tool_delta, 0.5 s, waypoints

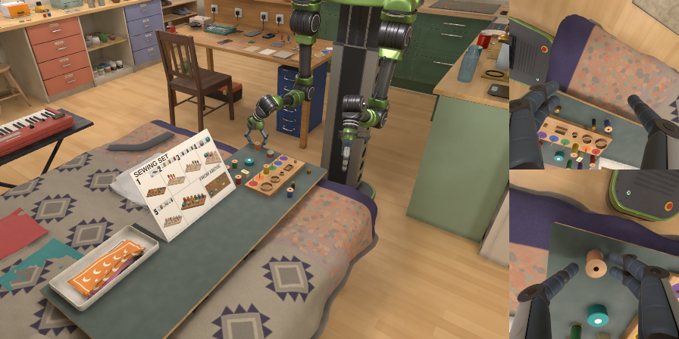R 2 1001 1716, 5 100 -1, 97 -5 -25, 44, tips 0 -31 145, 12 30 147, -12 30 147. L 372 865 1332, -1 100 -1, -25 -1 -97, 100, tips 0 59 146, 12 -58 146, -12 -58 146. Base. Camera 1042, -1 56 83, 100 1 0

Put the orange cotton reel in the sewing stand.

R500500509500500500491t500505500i500495500m500495500 L500500500499500501501t500500500i500500501m500500501 B500500500
